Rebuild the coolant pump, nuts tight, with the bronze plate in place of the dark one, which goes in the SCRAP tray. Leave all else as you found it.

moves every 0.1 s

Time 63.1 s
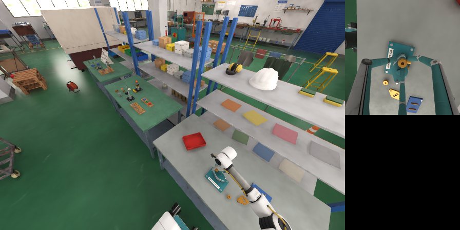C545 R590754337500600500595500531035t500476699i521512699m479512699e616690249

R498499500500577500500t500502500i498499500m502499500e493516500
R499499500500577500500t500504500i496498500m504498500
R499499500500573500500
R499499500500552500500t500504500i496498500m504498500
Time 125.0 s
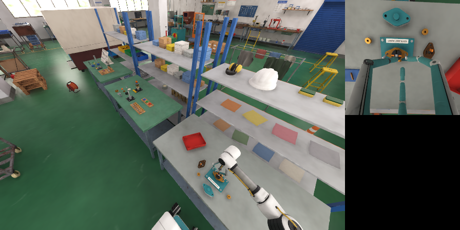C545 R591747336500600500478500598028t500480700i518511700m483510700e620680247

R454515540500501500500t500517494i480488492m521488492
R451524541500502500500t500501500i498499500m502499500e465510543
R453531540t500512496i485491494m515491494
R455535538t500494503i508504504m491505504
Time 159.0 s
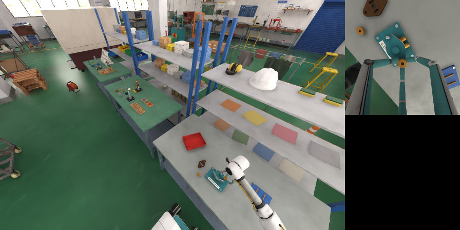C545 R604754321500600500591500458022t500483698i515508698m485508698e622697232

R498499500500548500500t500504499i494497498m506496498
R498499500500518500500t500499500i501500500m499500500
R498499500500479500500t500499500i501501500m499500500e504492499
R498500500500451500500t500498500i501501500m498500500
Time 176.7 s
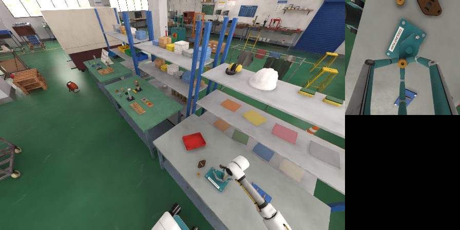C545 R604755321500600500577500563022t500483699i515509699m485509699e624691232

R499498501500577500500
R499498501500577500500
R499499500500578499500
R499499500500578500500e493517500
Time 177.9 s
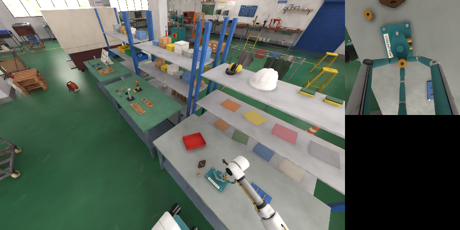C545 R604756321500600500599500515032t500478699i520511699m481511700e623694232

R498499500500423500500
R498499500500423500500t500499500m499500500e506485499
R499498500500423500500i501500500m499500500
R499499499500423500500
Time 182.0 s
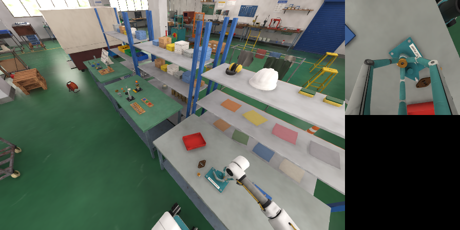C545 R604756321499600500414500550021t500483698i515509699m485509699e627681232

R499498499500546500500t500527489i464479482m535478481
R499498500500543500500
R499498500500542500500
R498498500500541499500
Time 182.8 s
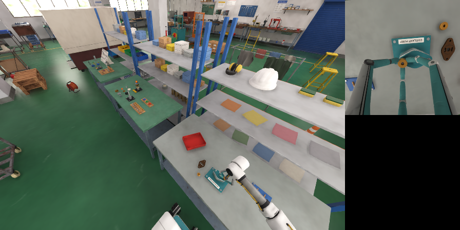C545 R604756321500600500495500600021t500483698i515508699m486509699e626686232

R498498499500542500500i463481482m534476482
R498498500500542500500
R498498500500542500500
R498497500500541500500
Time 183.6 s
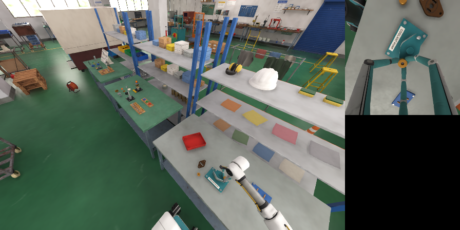C545 R604756321500600500577500563021t500483698i517504699m489513699e625690231

R499498500500518500500i459489481m528468482
R499499500500495500500
R499499499i459492482m528465481
hold
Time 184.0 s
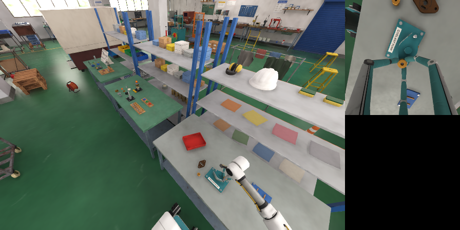C545 R604756321499600501580500560021t500483698i515505698m487512699e625690231

Rm528465481
hold
Rt500517494i477492491m519478490
Rt500503499i496498499m504496499
Rt500499500i501500500m500501500
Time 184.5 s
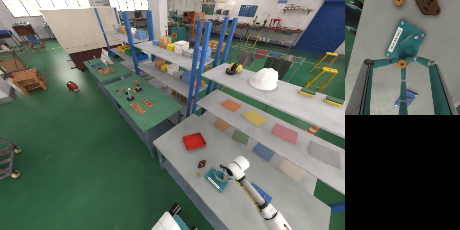C545 R604756321499600501578500562022t500482698i515507699m486512699e625690231

Rt500499500i501501500m499501500
Rt500499500i500501500m498500500
Rt500498500i500501500m497500500
Rt500497500i501502499m497501500
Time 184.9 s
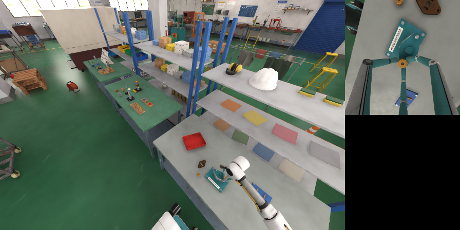C545 R604756321499600500579500562028t500480698i518508699m484513700e625690231

Rt500498500
Rt500501500
hold
R498496500t500496501i505503501m495502500
R498488500t500494501i505504501m494501500
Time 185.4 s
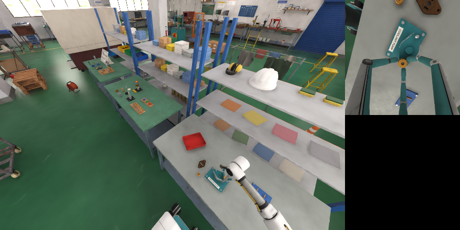C545 R604756321499600500579500562033t500478698i520510698m481515700e625690231

R497480501500499500500t500494501m495500500
R495474501500495499500m498499500
R488474503500485499500i501501500m499499500
R476480507500469500500
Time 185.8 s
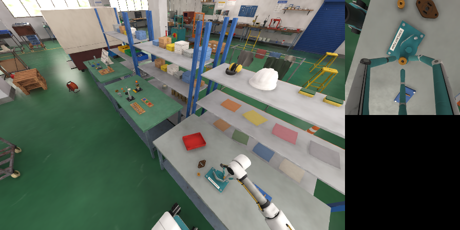C545 R603749321500600501575500566043t500472699i524513699m476515700e625687233

R463488512500454500500
R451497516500443500500e490492528
R444505517500438500500e487495531
R442513517500435499500e484498532
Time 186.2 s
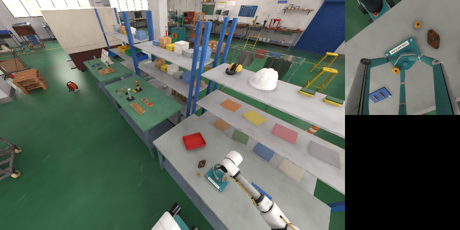C545 R591746325500600500534500594043t500472699i524514699m476514700e622684241

R443520517500435500500
R446527516500435500500
R449532515500435500500
R452537514500434500500
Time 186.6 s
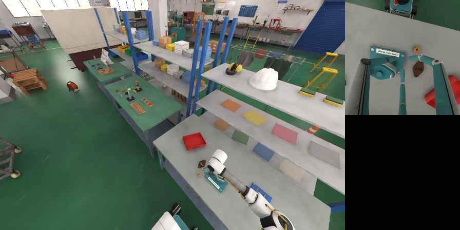C545 R574754331500600500461500592043t500472699i524514699m476514700e616686252

R457539513501438500500
R464539510500446500500
R474536508501459500500
R484529504500475500500e491507507
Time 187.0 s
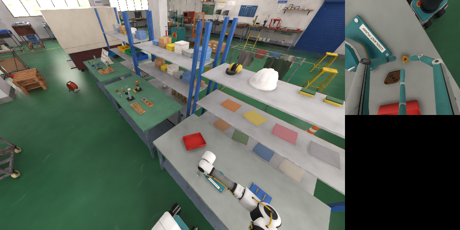C545 R560767335500600500411500546043t500472699i524514699m476514700e609690259

R492520502
R498510500
hold
hold
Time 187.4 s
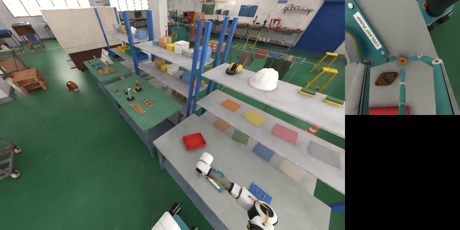C545 R558774336500600500405500532043t500472699i524514699m476514700e608691260

hold
R498506500
R498512500
R498516500
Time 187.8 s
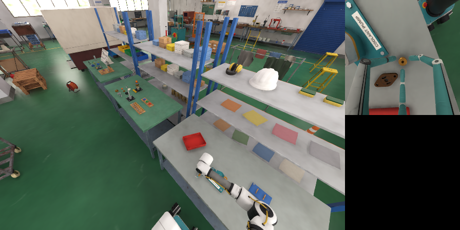C545 R558775336500600499405500532043t500472699i524514699m476514700e608692260

R498514501
hold
R498504500
hold
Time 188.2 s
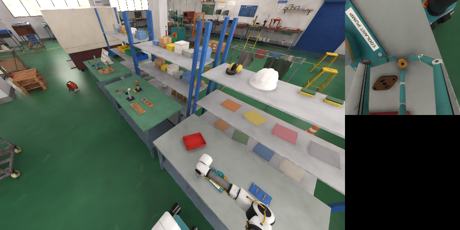C545 R558779336500600500405500532043t500472699i524514699m476514700e607694260

Rt500503500i498499500m503498500
Rt500508500i493496500m508495500
R499499500t500512500i490495500m510494500
Rt500502500i498499500m503498499
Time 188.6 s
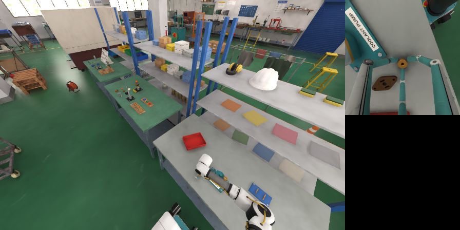C545 R558779336500600500405500532027t500481699i518510699m482510700e607694260

Rt500506498i493496498m508495497
Rt500510497i488493496m513492495
Rt500509497i489494496m512493496
Rt500506498i492495497m509495497
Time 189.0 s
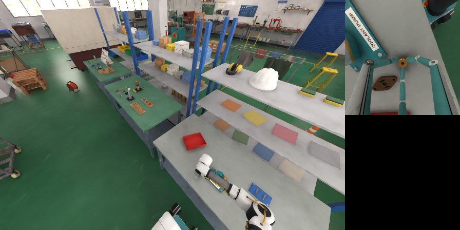C545 R558779336500600500405500532023t500482699i516509699m485509699e607694260

hold
hold
R499490500500499500500
R501480500500496500500
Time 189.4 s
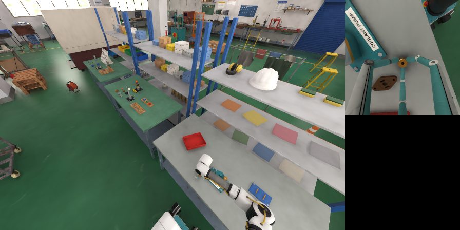C545 R558779336500600500405500532023t500482699i516509699m485509699e607694259

R507468500501482500500
R515461501500466500500
R523457501500449500500t500507498i490495497m510493497
R528458501500438500500t500508498i488494496m511492496
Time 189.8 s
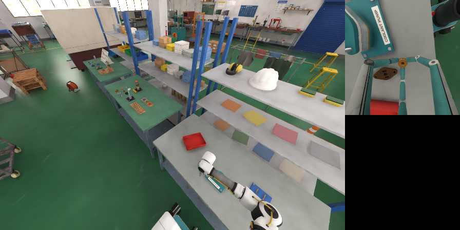C545 R561769336500600500400500508023t500482699i516509699m485509699e611686259

R530459501500432500500t500509498i487494496m513492496
R531460500500430500500t500509497
R533461501500430500500e515464490
R535463501500430500500i488493496m513492495
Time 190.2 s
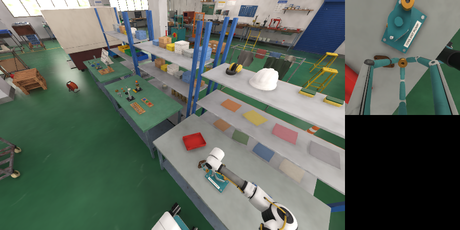C545 R573754336500600500429500429023t500483698i516510699m485509699e617674255

R538468501500430500500
R538475501500431500500
R535488501500439499500
R528500501500450499500
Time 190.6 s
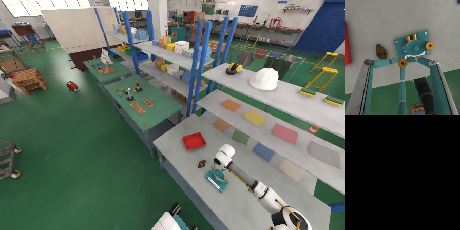C545 R586746336499600500500500400023t500482698i516509699m485509699e620666251

R516510500500468499500
R507514500
R501511500
hold
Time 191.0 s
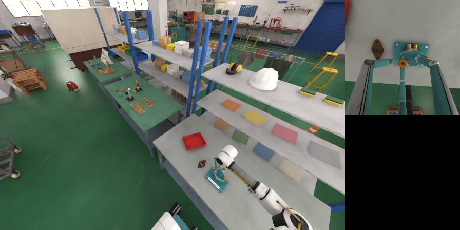C545 R590749336500600500527500404023t500482698i516509699m485509699e621668250

hold
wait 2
R498500500
R498501500500499500500
R498502500
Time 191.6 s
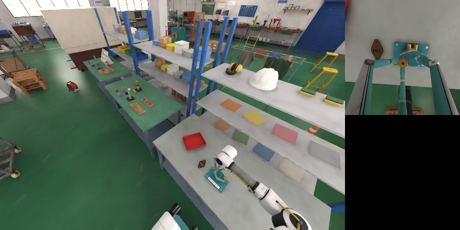C545 R590750336500600500528500404023t500482698i516509699m485509699e621669250

R499503500
R499504500
R499504500
R498504500e500499500
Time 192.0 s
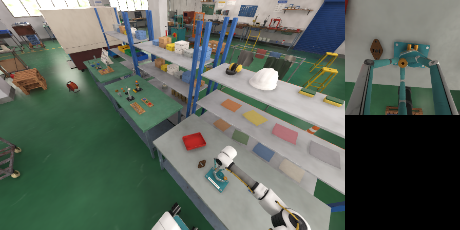C545 R590752337500600500528500404023t500482698i516509699m485509699e621670250

R498505499
R498505499
R498505499
R498504499
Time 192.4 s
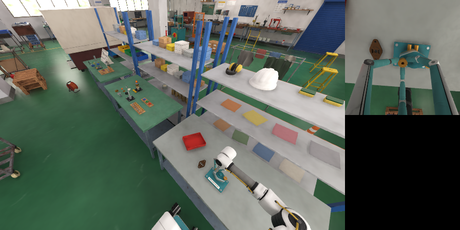C545 R590754336500600500528500404023t500482698i516509699m485509699e620670250

R498502500
R498499500
hold
hold
hold
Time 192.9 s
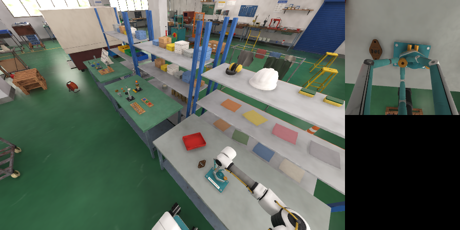C545 R590754337500600500528500404023t500482698i516509699m485509699e620670251

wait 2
R498499499500504500500
R498499499500525500500t500514496i480490492m519489492
R498499499500548500500t500518494i475488489m524486489
R498499499500566500500i474488489
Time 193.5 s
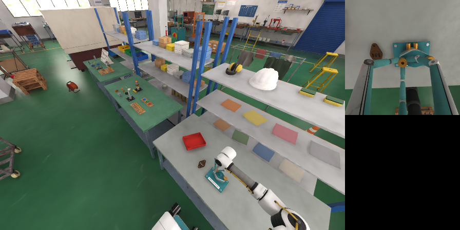C545 R590754336500600500506500400022t500482698i517508698m486509698e620671250

R498499499500573500500i474489490e500506499
R498499499500576500500t500519494
R498499499500576500500
R498499499500576500500
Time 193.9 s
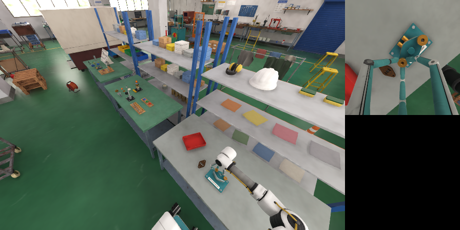C545 R590754336500600500437500423022t500482698i516508698m486508698e620673250

R498499499499576500500e499508499
R498499499499577500500
R498499499499577500500
R498499499500576500500e499510498
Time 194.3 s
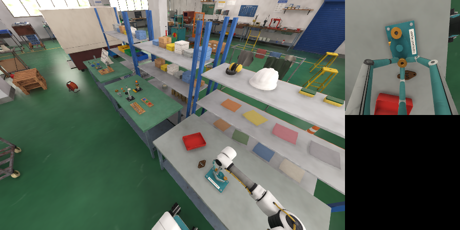C545 R590754336500600500401500511022t500482698i515508698m485508698e620676249

R498499499500576500500
R498499499500576500500i477489490m525485489e499509498
R497499499500577500500
R498499499500576500500
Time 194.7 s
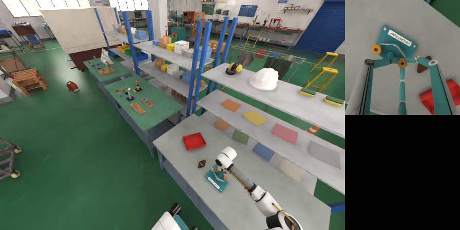C545 R590754336500600500445500583022t500483698i515509698m485508699e619679249

R497499499500576500500e498511499
R497499499500576500500t500517494i477487490
R497499499500577500500
R498499499500577500500e497512499
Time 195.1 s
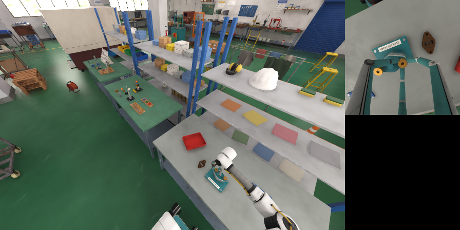C545 R590754336500600500529500596022t500483698i515510698m485509699e619683249

R498499499500576500500
R498499500500576500500
R498499500500576500500
R498499500500577500500e495514500
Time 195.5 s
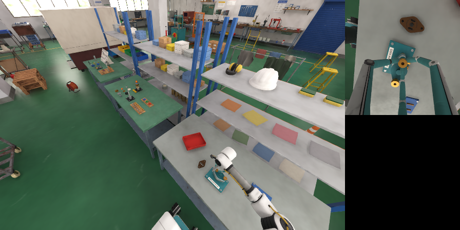C545 R590754336500600500592500539022t500483698i515510698m485509699e617688249

R498499500500576500500
R498499499500576500500
R498499499500572500500t500512496i482490493m519488492
R498499499500548500500t500504499i493497498m506496498e496510500
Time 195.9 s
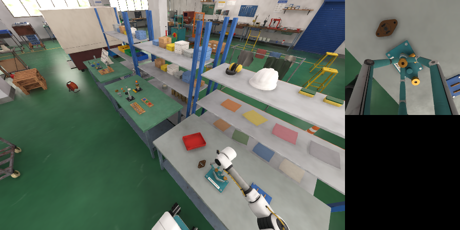C545 R590754336500600500589500455022t500483698i516509698m486509699e615693248

R498499500500518500500t500499500i500501500m499500500
R498499500500479500500i500501500m498500500
R498499500500450500500t500499500i500501500m497500500
R499499500500432500500t500498500i501501500m498501500e507484500
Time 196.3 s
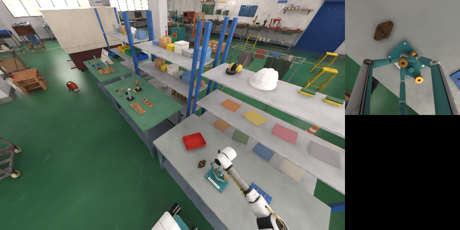C545 R590754336500600500591500459027t500481698i518511699m483510699e615692249

R499499500500426500500t500498500m498501500
R499499500500424500500m499501500
R498499500500424500500t500499500m498501500
R499498500501424500500t500498500i501501500m498501500e505485500
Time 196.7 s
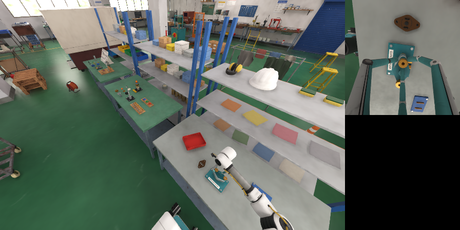C545 R590754336500600500595500532030t500479698i519511699m482511699e617687249

R499499500500423500500t500497501m498501501
R499498500500423500500i502501501
R499499500500423500500e504486500
R499499500500424500500
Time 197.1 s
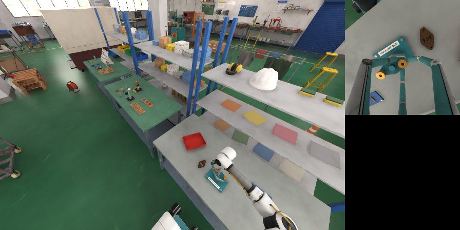C545 R590754337500600500535500594035t500476699i521512699m479512700e619683249

R499499500500424500500
R499499499500423500500
R498499500500423500500e502489501
R498499500500423500500
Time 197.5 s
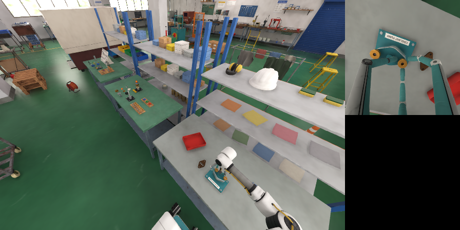C545 R590754336500600500450500586036t500476699i521513700m479512700e620679249

R499499500500423500500m499500500
R499499500500423500500
R498499500500423500500e502491499
R498499500500424500500
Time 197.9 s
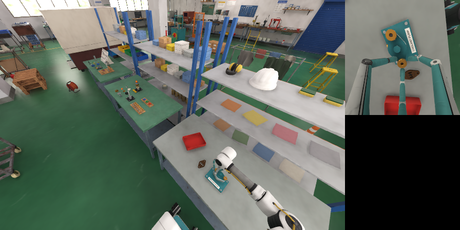C545 R590754336500600500401500516036t500476699i521513700m479512700e620676250

R499498500501424500500
R498499500500424500500e501490501
R499499499500423500500
R499499500500423500500
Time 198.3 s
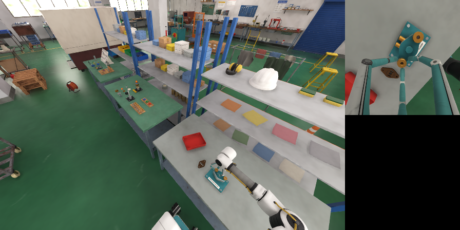C545 R590754336500600500425500434036t500476699i521513700m479512700e620672250

R499499500501423500500t500502500i497498500m503498500
R498499500501423500500t500505500i495497500m505497500e501493500
R498499500501427500500i495497500m505497500
R498498500500448500500t500504500i495497500m505497500
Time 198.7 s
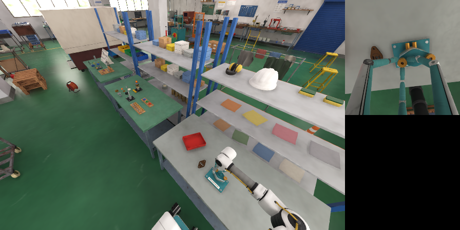C545 R590754336500600500515500401027t500480699i517510700m483510700e621670250

R498499500500472500500t500504499i494497498m505497498
Rt500511496i486491494m514493494
Rt500517494i478485490m521489491
Rt500513496i483487493m516492494
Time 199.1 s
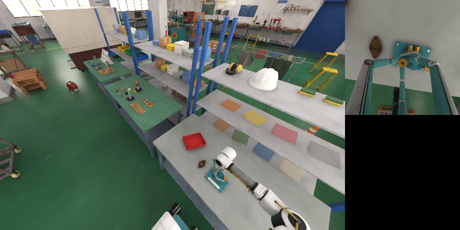C545 R590755336500600500538500408022t500482699i515511699m486508699e620670250

Ri484486493m516492494
R499498500500513500500
R499499500500537500500
R499499500500559500500e500504500
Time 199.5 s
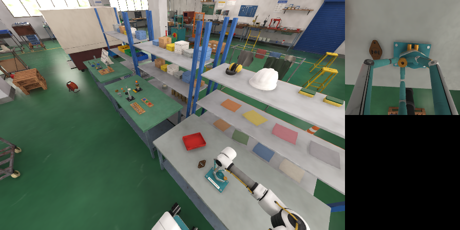C545 R590755336500600500525500403022t500482699i516510699m486508699e621671250

R499499500500572500500
R499499500499576500500
R499499500499577500500
R499499499499578500500
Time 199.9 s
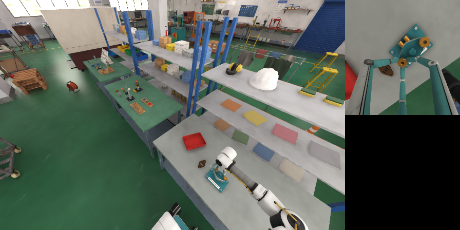C545 R590754336499600500435500424022t500481699i515509699m486508699e620672250

R499499499499578499500t500515495i481486492m517490493e499506500
R499499499500578499500t500517494i478484490m520488492
R499499499499578500500t500519493i476483489m523487490
R499499498500578500500
